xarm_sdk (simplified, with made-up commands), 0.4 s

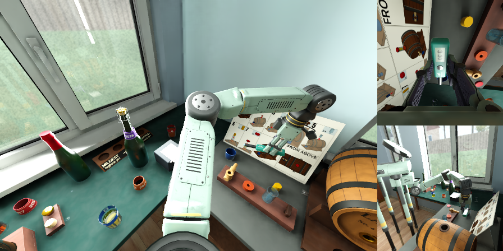R 591 -412 156, 9 12 -99, -78 62 1, 31. Base. Head -6 38. Camera 242 -9 580, 78 -8 -61, -11 -99 0
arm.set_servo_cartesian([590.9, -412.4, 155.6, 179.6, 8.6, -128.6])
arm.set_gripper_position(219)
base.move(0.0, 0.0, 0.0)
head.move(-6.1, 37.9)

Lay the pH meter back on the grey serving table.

arm.set_servo_cartesian([558.6, -439.3, 85.0, 180.0, 19.1, -143.0])
arm.set_gripper_position(167)
head.move(-6.1, 37.8)
